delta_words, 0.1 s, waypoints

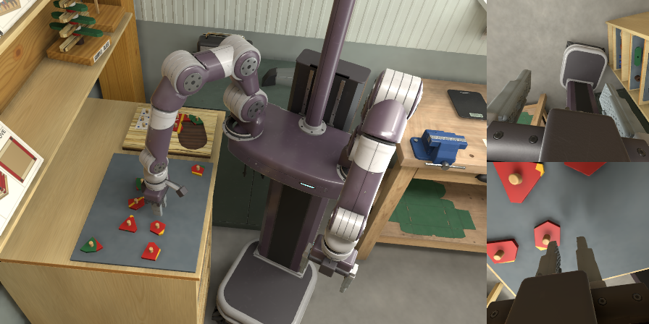R -189 1052 793, 0 100 1, 22 -1 98, 25. L 264 893 489, 0 100 0, -89 0 45, 94. Base. Camera 1127, 5 72 69, 100 -7 0

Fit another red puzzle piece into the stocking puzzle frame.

R left 4 down 5 near 31 tipnear 1 L right 0 tipaway 0 B500500500
